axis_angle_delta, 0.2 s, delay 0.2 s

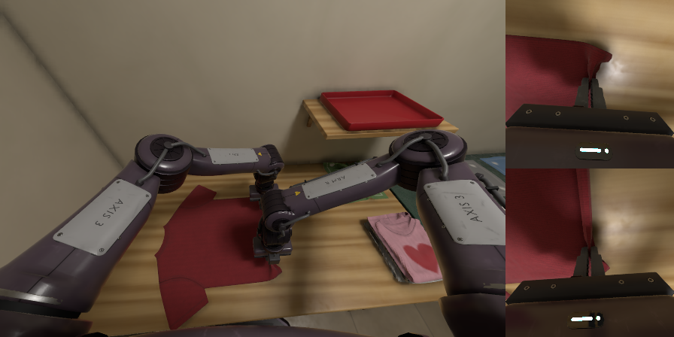R 329 -58 22, 0 0 -100, 8 -100 0, 4. L 528 -43 21, 0 0 -100, 8 -100 0, 4. Base. Head 0 45. Camera 138 -1 644, 70 0 -71, 0 -100 0

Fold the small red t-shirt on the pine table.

right position: -0.1 0.1 0.0; rotation: -0.13 -0.71 0.69 0.1; gripper: 0.6
left position: 0.0 0.1 0.1; rotation: -0.27 -0.94 0.21 0.1; gripper: 0.6
base: 0.9 -3.5 0.0
